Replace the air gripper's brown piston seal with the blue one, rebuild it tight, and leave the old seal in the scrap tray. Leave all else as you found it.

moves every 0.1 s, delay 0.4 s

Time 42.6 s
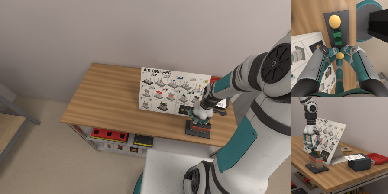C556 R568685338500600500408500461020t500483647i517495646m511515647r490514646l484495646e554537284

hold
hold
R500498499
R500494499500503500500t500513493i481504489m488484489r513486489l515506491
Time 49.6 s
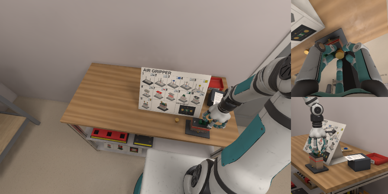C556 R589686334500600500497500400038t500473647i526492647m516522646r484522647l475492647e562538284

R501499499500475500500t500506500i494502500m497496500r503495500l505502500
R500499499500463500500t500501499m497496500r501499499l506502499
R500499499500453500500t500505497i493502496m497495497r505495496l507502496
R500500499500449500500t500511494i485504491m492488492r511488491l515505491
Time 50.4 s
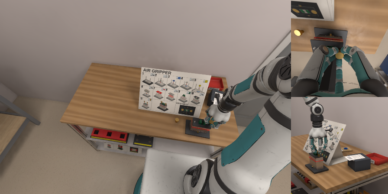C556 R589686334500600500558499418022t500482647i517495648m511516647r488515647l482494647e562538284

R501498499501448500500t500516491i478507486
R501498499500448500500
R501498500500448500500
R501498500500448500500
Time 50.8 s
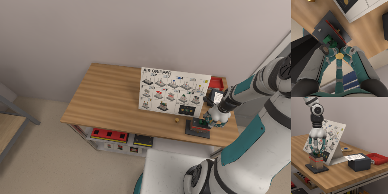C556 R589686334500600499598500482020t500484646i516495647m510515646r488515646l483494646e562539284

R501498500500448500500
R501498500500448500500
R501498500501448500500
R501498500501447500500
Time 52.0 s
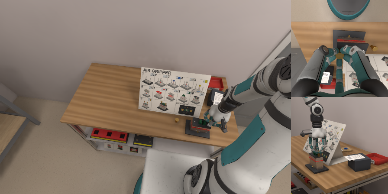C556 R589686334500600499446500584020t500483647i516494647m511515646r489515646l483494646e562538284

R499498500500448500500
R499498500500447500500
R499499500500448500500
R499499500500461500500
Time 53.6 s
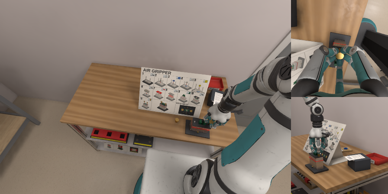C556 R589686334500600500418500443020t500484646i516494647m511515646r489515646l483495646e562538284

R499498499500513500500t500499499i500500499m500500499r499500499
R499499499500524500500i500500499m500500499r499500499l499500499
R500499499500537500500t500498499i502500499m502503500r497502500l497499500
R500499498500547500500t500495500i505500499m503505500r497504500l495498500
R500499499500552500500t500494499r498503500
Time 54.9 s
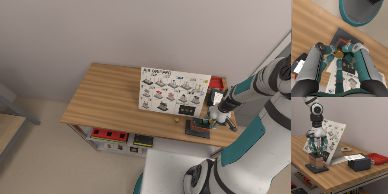C556 R589685334500600500431500573033t500476646i523492646m515520646r486519646l477493646e562538284

R500500499501552500500
R500500499501552500500
R500499499500552500500
R501499499500552501500
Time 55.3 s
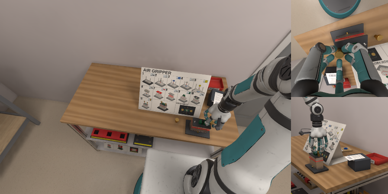C556 R589685334500600500492500600032t500476646i523492646m514519646r486519646l477493646e562538284

R501499499500552500500
R500499499500553500500
R500499499500553500500
R500500499500552500500
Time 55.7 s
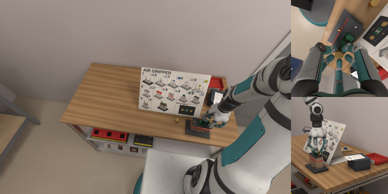C556 R589685334500600500564500577032t500476646i523492646m514519646r486519646l477493646e562538284

R500500499500552500500
R500499499501552500500
R501499499501552500500
R501499499500552500500
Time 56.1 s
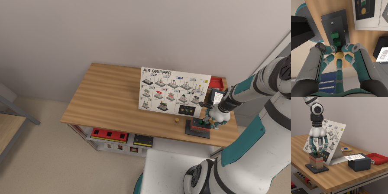C556 R589685334500600500600500509032t500476646i523492646m514519646r486519646l477493646e562538284

R500500499500552500500
R500500499500552500500
R500499499500552500500
R500499499500539500500
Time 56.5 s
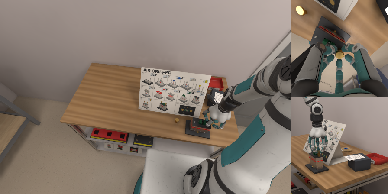C556 R589685334500600500578500437032t500476646i523492646m514519646r486519646l477493646e562538284

R500499499500518500500
hold
hold
hold
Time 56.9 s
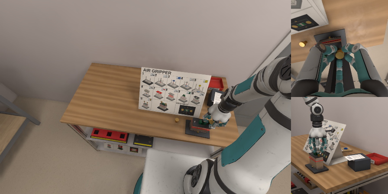C556 R589685334500600500512500401032t500476646i523492646m514519646r486519646l477493646e562538284

hold
R501500499
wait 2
R500500499m500501500r500501500
R500500499500499500500t500503500i497501500m498498500r502498500l503501500
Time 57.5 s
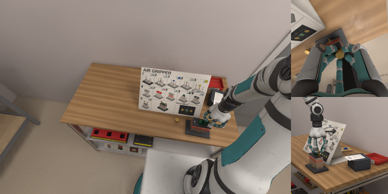C556 R589685334500600500496500400032t500476646i523492646m514519646r486519646l477493646e562538284

R500500499500498500500t500504500i496502500m497497500r503497500l504501500
R500499499500497500500t500505500i496502500l505502500
R500499499500496500500t500505500i495502500m497497500r503496500l505502500
R500499499500487500500t500504500i495502500m497496500r503496500l505502500
R500499499500476500500t500505500i499500500m501500500r500499500l501500500
R500500499500463500500t500503498i494501497m497495497r504495497l506502497
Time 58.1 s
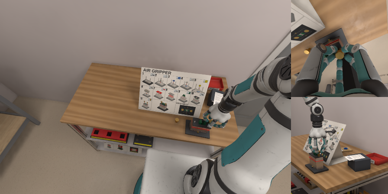C556 R589686334500600500498500400027t500479646i520493647m513517646r487518646l480493647e562538284

R501500499500453500500t500509494i485504491m492488491r509488491l514505491
R501500499500448500500t500514491i478506486m487481486r514482486l522508486
R501499499500448500500t500515491i478507486m487481487r514482486l522509485
R501498499501448500500t500514492m488482488l521509486
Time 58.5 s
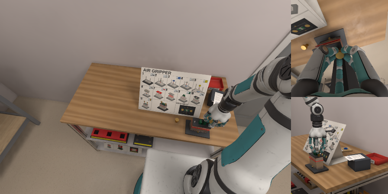C556 R589685334500600500524500403023t500482647i519494648m512517647r488516647l482494648e562538284

R501498499501448500500m489482488
R501498499500448500500r514483487
R501498500500447500500
R501498500500447500500
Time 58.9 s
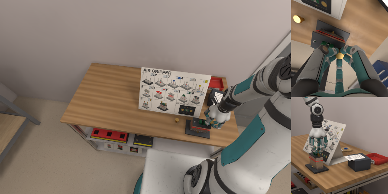C556 R589686334500600499579500438020t500483646i517494646m510515645r489515646l484494646e562538284

R501498500500448500500
R501498500500448500500
R501498500500448500500
R501498500500448500500i480507487l521510486
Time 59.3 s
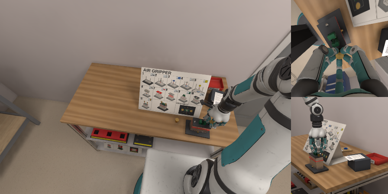C556 R589686334500600500598500521020t500483646i517494646m510515646r489515646l484494646e562538284

R501498500500448500500
R501498500500448500500
R500498501501447500500
R500498501501447500500
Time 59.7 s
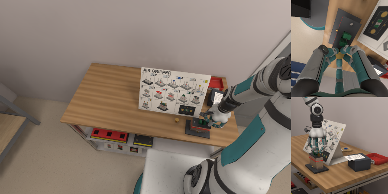C556 R589686334500600500556500583020t500483646i517494646m510515646r489515646l484494646e562538284

R500498500500448500500
R500498500500448500500
R500498500500448500500
R500498500500448500500m489482488l520511486
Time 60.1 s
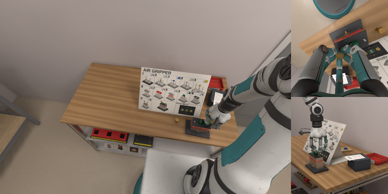C556 R589686334500600500481500598020t500483646i517494646m510515646r489515646l484494646e562538284

R499498500500448500500
R499498500500448500500
R499498500500448500500
R499498500500447500500
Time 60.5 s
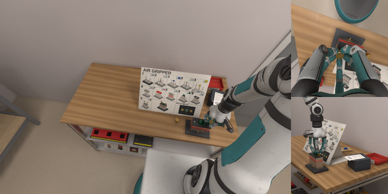C556 R589686334500600500424500565020t500483646i517494646m511515646r489515646l484494646e562538284

R499498499500448500500
R500498499500461500500
R500499499500482500500
hold
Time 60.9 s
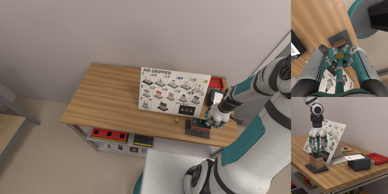C556 R589686334500600500400500493020t500483646i517494646m511515646r490515646l484494646e562538284

Ri480509487r512483488
Rt500513492m489483488l519510487
Rt500506497i490504495m494491495r506492495l510505495
R500498499500501500500t500499500i500499500m500499500r500499500l501500500
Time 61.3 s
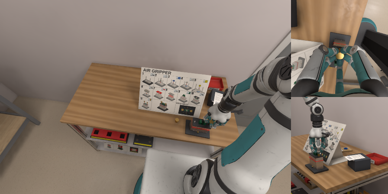C556 R589686334500600500418500442020t500483646i517494646m511515646r490515646l484495646e562538284

R500498499500503500500m500501500r500501500l499500500
R500499499501503500500i500500499
R500499499501509500500t500500499i500500499m500501499r500500499l499500499
R500499499500520500500t500499499i501500499m500501499r499501499l499500499
R500499499500533500500t500497499i503500499m502503499r498502499l497499499
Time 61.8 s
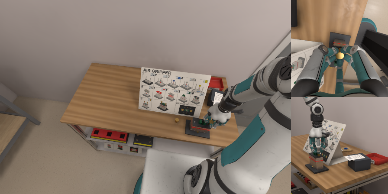C556 R589685334500600499418500443023t500482646i518493647m512516647r489516646l483494647e562538284

R500500499500544500500t500497500r497502500
R500500499500550500500i502500500r499501500l498499500
R500499499500551500500t500498501i502500501m500500501r499500501l498499501
R500499499500552500500r499500501
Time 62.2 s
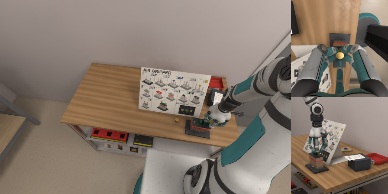C556 R589685334500600500407500463025t500480645i519492646m513517646r489517646l481494646e562538284

R500499499500552500500m500500501l498500501
R500499499500552500500
R500499499501552500500l499500500
R501500499501552500500t500499500
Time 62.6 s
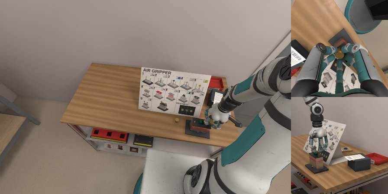C556 R589685334500600500406500534031t500477646i522492646m514519646r487519646l479493646e562538284

R501500499500552500500
R500499499500553500500
R500499499500553500500
R500499499500552500500
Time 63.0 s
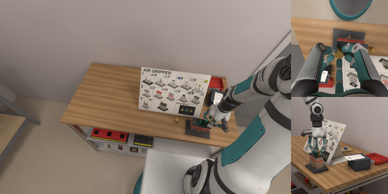C556 R589685334500600500457500590031t500477646i522493647m514519646r486519647l478493646e562538284

R500500499500552500500
R500500499501552500500
R501499499501552500500
R501499499500552500500
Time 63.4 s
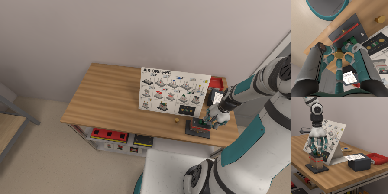C556 R589685334500600500533500595032t500476646i522493647m514519646r486519647l477493646e562538284

R500499499500552500500
R500499499500552500500
R500499499501552500500
R500500499501552500500
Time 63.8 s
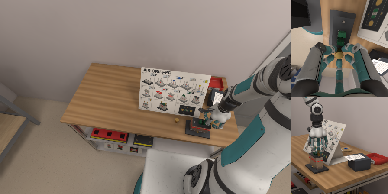C556 R589685334500600500589500545032t500476646i522493647m514519646r486519647l477493646e562538284

R500500499500552500500
R500499499500552500500
R501499499500552500500
R501499499500552500500
